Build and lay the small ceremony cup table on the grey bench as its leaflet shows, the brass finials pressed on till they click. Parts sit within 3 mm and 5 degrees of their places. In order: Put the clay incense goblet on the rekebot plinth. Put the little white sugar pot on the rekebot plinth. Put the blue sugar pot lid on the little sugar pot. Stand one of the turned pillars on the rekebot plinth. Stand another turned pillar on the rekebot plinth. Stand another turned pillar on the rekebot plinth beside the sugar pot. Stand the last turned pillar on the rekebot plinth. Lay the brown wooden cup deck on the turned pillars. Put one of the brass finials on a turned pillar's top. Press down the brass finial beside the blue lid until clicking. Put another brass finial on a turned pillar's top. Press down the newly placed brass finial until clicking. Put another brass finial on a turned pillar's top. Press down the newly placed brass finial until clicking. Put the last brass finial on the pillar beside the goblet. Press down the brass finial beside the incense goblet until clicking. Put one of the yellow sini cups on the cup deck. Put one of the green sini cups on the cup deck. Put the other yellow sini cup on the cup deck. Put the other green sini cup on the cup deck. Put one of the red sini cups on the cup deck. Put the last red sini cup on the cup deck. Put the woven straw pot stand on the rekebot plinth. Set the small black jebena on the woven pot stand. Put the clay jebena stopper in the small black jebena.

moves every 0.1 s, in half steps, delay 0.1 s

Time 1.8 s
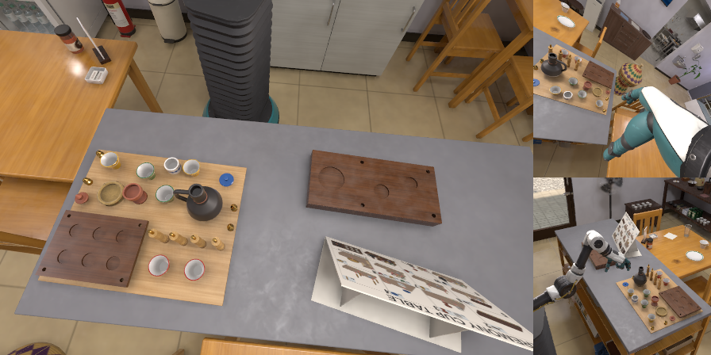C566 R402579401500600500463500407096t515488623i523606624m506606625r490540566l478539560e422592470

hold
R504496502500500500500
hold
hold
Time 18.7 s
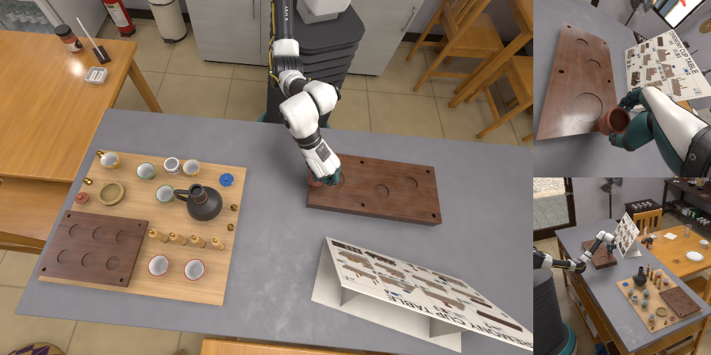C566 R550663327500600500575500434048t516514624i524578626m506576625r490543556l478541551e528650412

B509546485
B507538487
B505527490
B502516494
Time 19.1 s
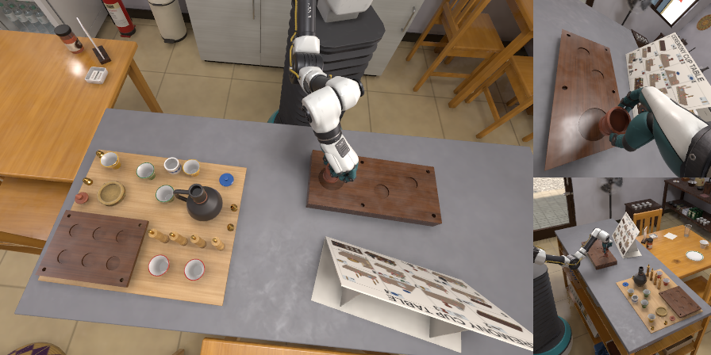C566 R560663329499600500572501431048t515514624i523577626m506576625r490543556l478541551e541650415

hold
hold
hold
hold
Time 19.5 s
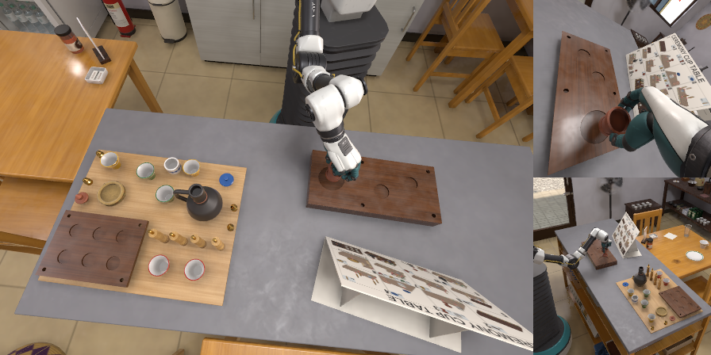C566 R559663330500600500572500431048t515514624i523577626m506576625r490543556l478541551e542650415

hold
hold
hold
hold
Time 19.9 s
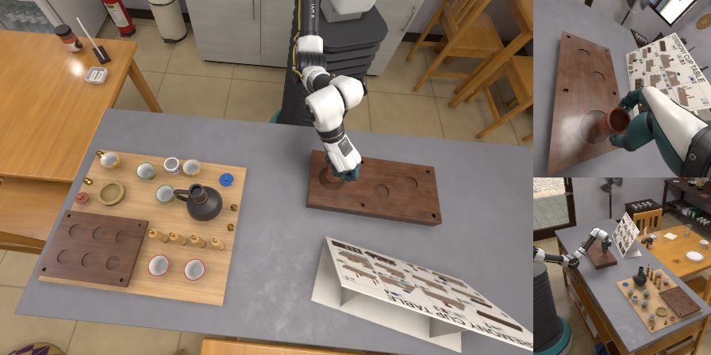C566 R560663330500600500572500431048t515514624i523577625m506576625r490543556l478541551e543650415

hold
hold
hold
R520496499
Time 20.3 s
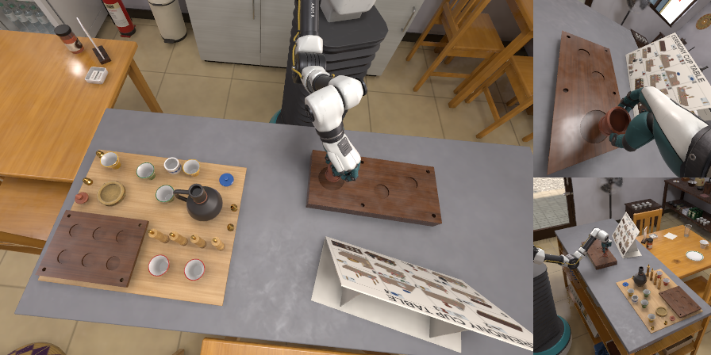C566 R560663330500600500572500431048t515514624i523577626m506576625r490543556l478541551e543650415

R542494495
R569494490500502500500
R584496486
R597500486
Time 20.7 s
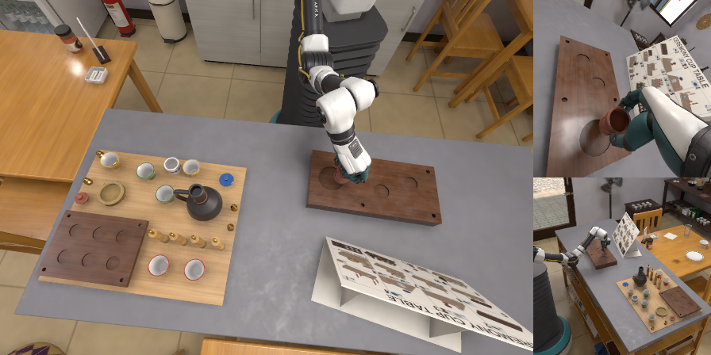C566 R571663327500600501571500430048t515514624i523577625m506576625r490543556l478541551e551647414

R600502484498502501500
R600508484t500518497i499490498
R600512484499502498500
R594516486499502498500
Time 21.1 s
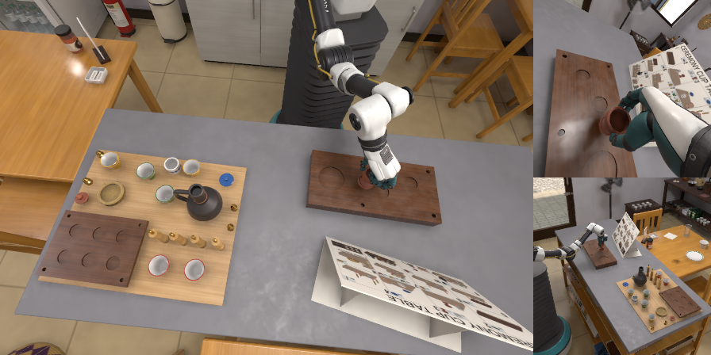C566 R593666323500600501570500429048t514514624i524578625m506576625r490543556l478541551e564641414

R584516486
R556522493498502501500
R529526497
R507518502
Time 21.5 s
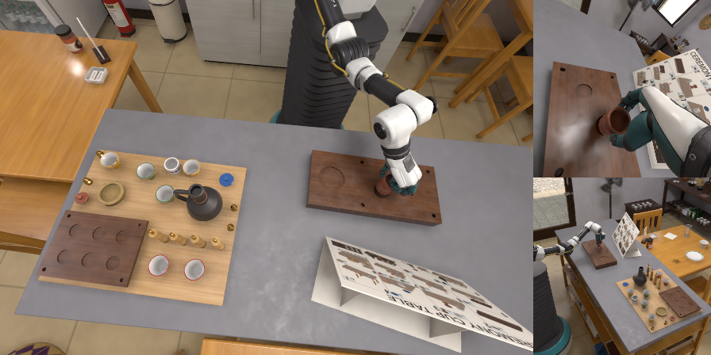C566 R602670321500600500570501428048t514514624i524578625m506576625r490543556l478541551e571636414

hold
hold
R503496503
R503496503
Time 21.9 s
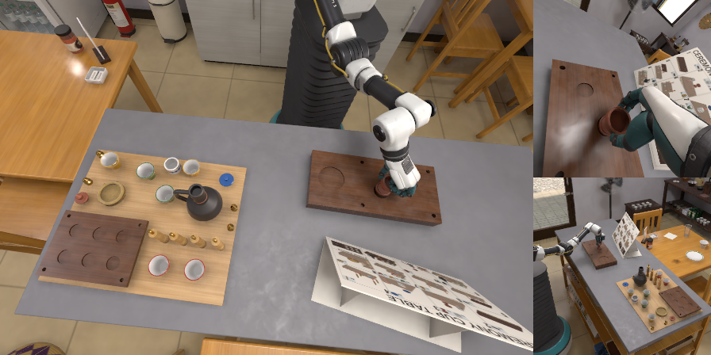C566 R602671321500600500570500428048t514514624i524578625m506576625r490543556l478541551e571637414

R501500502
R502508499
R499516498
R500518500
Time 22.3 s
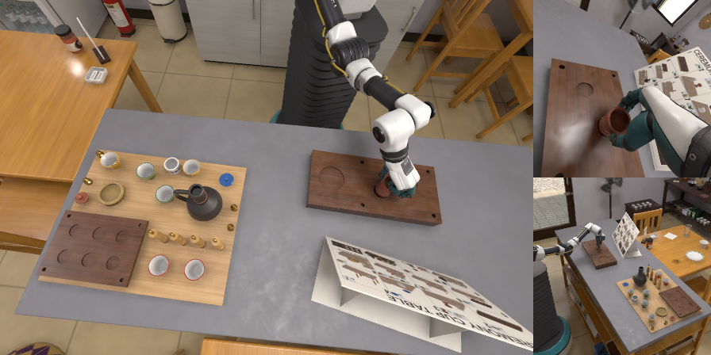C566 R603673321500600500570500428048t514514624i524578625m506576625r490543556l478541551e571636414

R500512503
hold
hold
Rt502514499i499492499m500494499
R503500503t501505500i500497500m500498500
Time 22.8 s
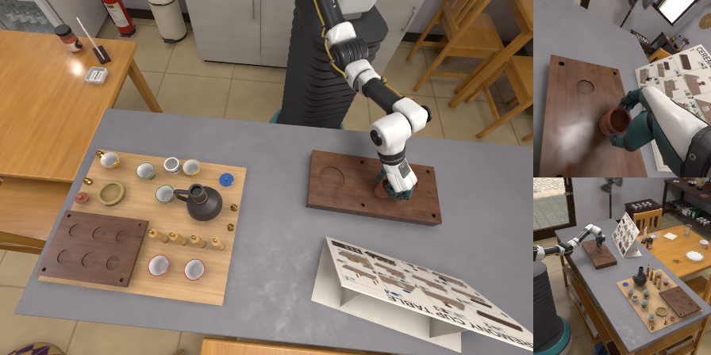C566 R602675321500600500570500428048t514514624i524577625m506576625r490543556l478541551e570637414

Rt500499500i500501500m500501500
Rt500497500i500503500m500503500
Rt500496500i500505500m500505500
Rt501493500i500508500m500510500r500498503l500500503
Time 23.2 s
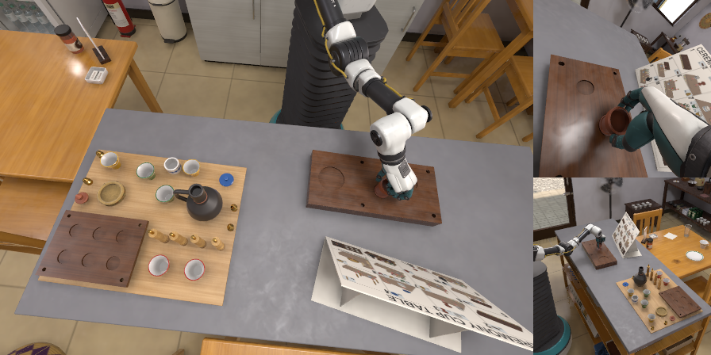C566 R602676321500600500570500428054t514511624i524581625m506579625r490543556l478541551e570637414

Rt501496500i500506500m500507500r500497504l500499503
Ri500503500r500498506l501498506
R501490504l500499504
R500474503r500500502l500500503
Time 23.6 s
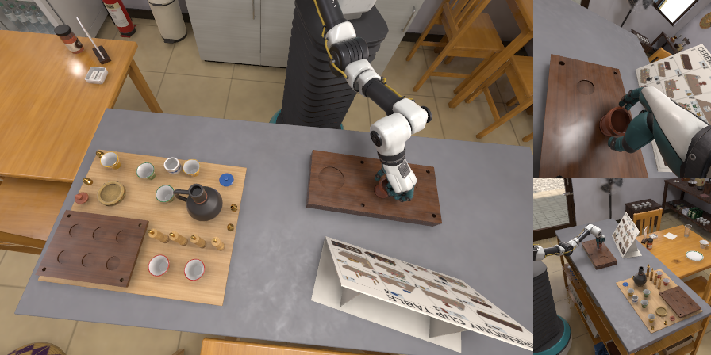C566 R602675321500600500570500428065t515507624i524586625m506586625r490540562l479540556e570637414

R498454504r500500502l500500502
R485440504500504500500r500500502
R468442508500508500500r500500502
R438458512500516500500r500500502l501500501
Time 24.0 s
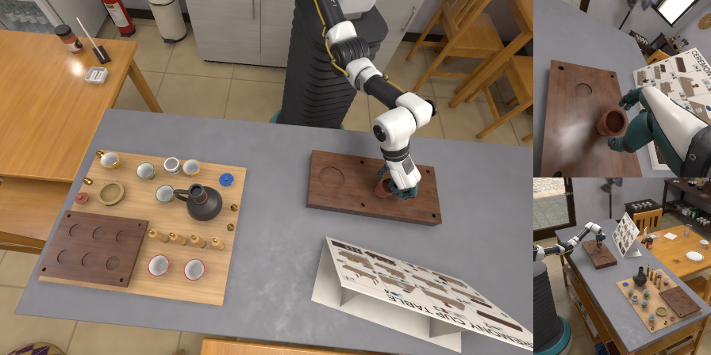C566 R601667321500600500569500427065t515507624i524586625m506586625r490540564l478540558e570636413

R412476515500520500500
R393490517500524500500
R386494518500526500500
R386496518500528500500
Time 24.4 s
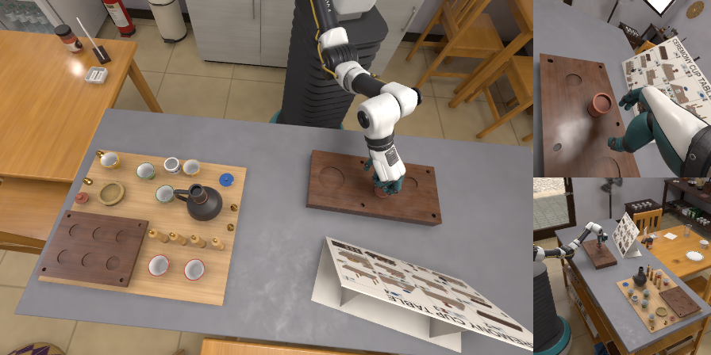C566 R580663324500600499556500417065t515507624i524586625m506586625r490540566l479540559e560646415

R386496518500528500500
R387498519501526502500
R385498520501526502500
R384498519500526500500
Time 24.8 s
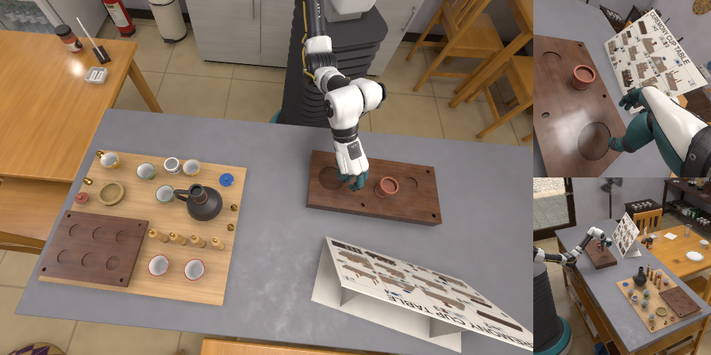C566 R560663326500600500542500409065t515507624i524586625m506586625r490540566l479540559e547653418

R384498519500526500500
R386498518502526499500
R387500516501528502500
R386500518501528502500
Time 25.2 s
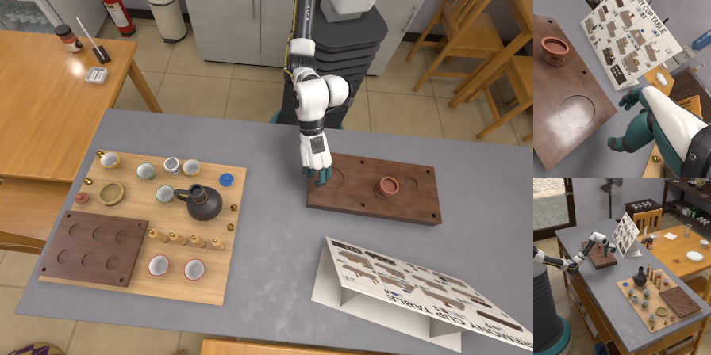C566 R537664330500600500525500403065t515507624i524586625m506586625r490540566l479540559e530657421

R387502519500526500500
R386502518500526500500
R386504518500526500500
R386506518500528500500
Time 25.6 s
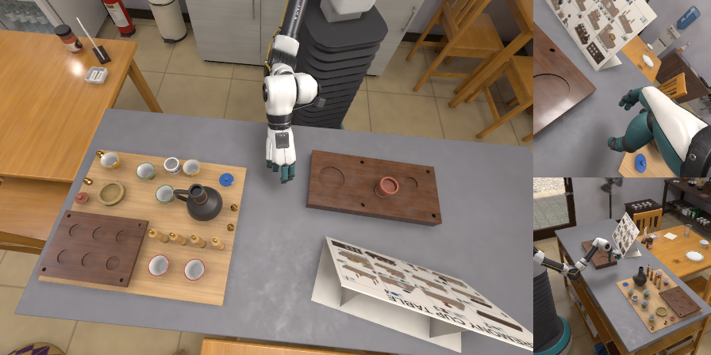C566 R515665332500600500507500400065t515507624i524586625m506586625r490540566l479540559e513656426

R387508519500528500500
R386508518498526501500
R386508518498526501500
R387510519500526500500
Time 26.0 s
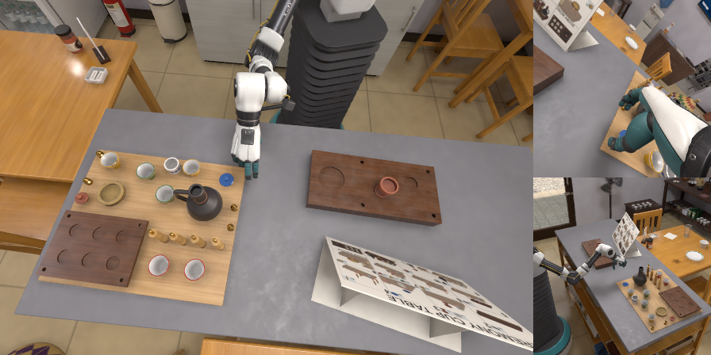C566 R492667335500600500489500401065t515507624i524586625m506586625r490540566l479540559e499653433

R387510519500528500500
R387510519501526502500
R386512518501526502500
R386512518498526501500
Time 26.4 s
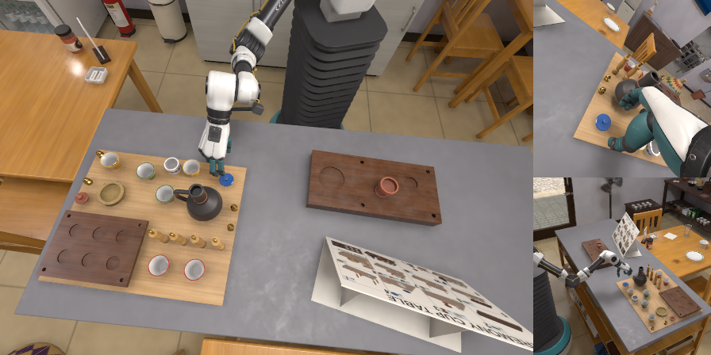C566 R470670339500600501471501404065t515507624i524586625m506586625r490540566l479540559e489647437

R389512518498528501500
R387512519498528501500
R389510518498526501500
R390510517498526501500
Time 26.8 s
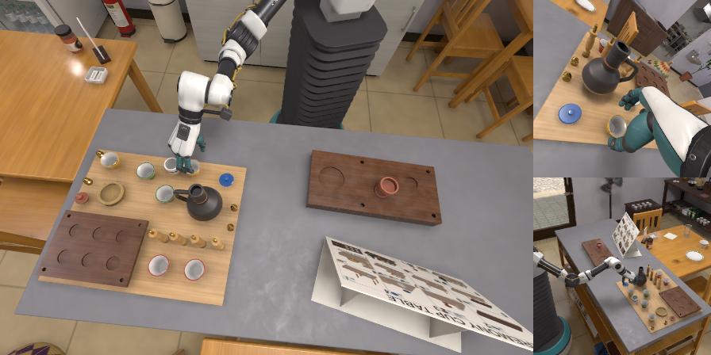C566 R447673341501600500454500411065t515507624i524586625m506586625r490540566l479540559e485642437

R399510518500524503500
R429518514501518502500
R462524510501510502500
R488518504
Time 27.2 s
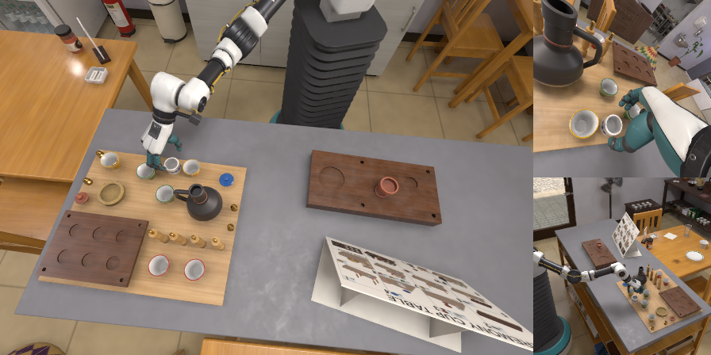C566 R429677344501600500442501418065t515507624i524586625m506586625r490540566l479540559e488636431

hold
hold
hold
hold
